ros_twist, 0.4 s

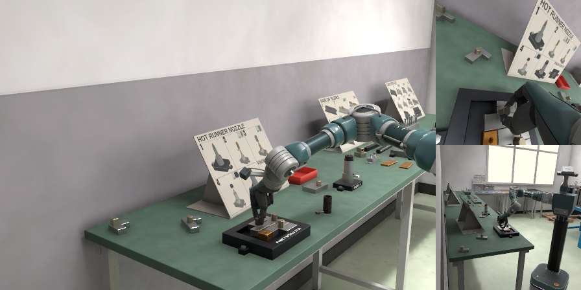R 541 -363 59, 1 4 -100, 44 -90 -3, 5, tips 15 32 124, 16 60 126, 6 45 62, -10 43 56, -22 41 51. Base. Camera 527 981 610, 10 -97 -23, -100 -10 -1

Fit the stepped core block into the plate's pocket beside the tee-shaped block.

twist: {linear: {x: 0.000, y: 0.000, z: -0.012}, angular: {x: 0.00, y: 0.00, z: 0.00}}
gripper: {position: 0.000}
thumb: {thumb_x: -0.005, thumb_y: -0.039, thumb_z: 0.022}
index: {index_x: -0.008, index_y: 0.036, index_z: 0.022}
middle: {middle_x: 0.000, middle_y: 0.000, middle_z: 0.000}
ring: {ring_x: 0.000, ring_y: 0.000, ring_z: 0.000}
little: {little_x: 0.000, little_y: 0.000, little_z: 0.000}
cmd_vel: {linear: {x: 0.000, y: 0.000}, angular: {z: 0.000}}
